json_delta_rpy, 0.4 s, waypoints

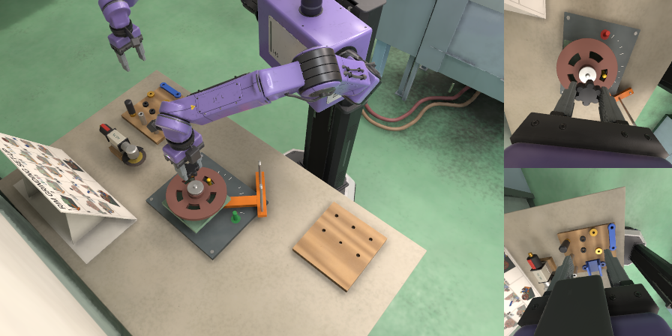R 510 -359 1021, 0 0 -100, -96 -26 0, 59. L 563 156 1039, -1 0 -100, -96 -27 1, 43. Base. Camera 735 807 1965, -28 -50 -82, -84 54 -4

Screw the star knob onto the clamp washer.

{"right": {"position": {"x": 0.1, "y": 0.2, "z": 0.0}}, "left": {"position": {"x": 1.1, "y": -0.3, "z": -28.3}, "grip": 0.35}}
